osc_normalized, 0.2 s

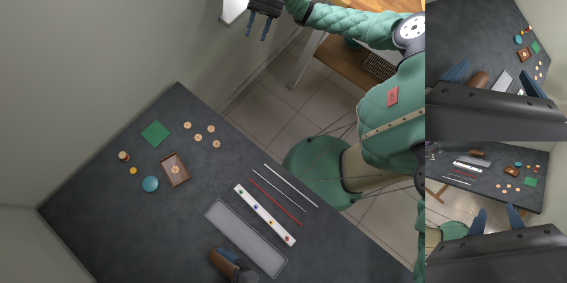R 628 -218 265, 22 80 -55, 97 -14 19, 45. L 696 540 194, 67 -33 -66, -12 -93 35, 110. Camera 714 427 978, 3 -32 -95, -100 -9 -1

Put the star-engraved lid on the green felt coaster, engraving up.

[0.138, 0.237, -0.064, -0.015, 0.026, -0.071, 0.19, 0.001, 0.000, -0.001, 0.000, 0.000, 0.000, -1.00]
